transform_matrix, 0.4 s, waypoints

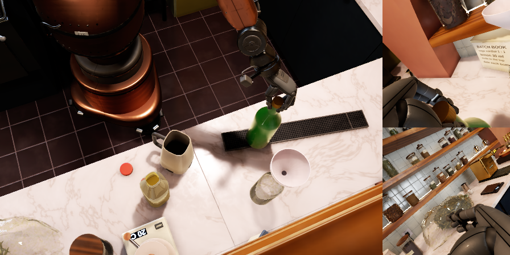R 429 -64 275, 36 93 -8, 93 -36 -4, 81, tips 13 -10 103, 18 89 104, 3 90 105, -11 90 102. L 338 723 244, 30 7 -95, 1 -100 -8, 13, tips 13 -22 105, 18 -45 105, 6 -50 107, -10 -40 102. Camera 792 590 1037, -38 -8 -92, -29 96 4
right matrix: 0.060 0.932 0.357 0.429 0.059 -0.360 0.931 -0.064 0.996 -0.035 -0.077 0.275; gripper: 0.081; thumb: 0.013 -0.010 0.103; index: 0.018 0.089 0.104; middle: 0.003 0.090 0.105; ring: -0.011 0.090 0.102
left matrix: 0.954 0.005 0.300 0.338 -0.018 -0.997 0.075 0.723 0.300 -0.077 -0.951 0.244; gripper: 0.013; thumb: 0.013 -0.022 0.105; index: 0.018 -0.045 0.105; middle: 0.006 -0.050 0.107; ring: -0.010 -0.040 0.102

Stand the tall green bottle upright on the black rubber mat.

right matrix: 0.060 0.932 0.357 0.429 0.059 -0.360 0.931 -0.064 0.996 -0.035 -0.076 0.275
left matrix: 0.954 0.005 0.300 0.336 -0.018 -0.997 0.075 0.722 0.300 -0.077 -0.951 0.248; gripper: 0.038; thumb: 0.013 -0.006 0.104; index: 0.020 -0.062 0.105; middle: 0.006 -0.068 0.105; ring: -0.010 -0.064 0.103
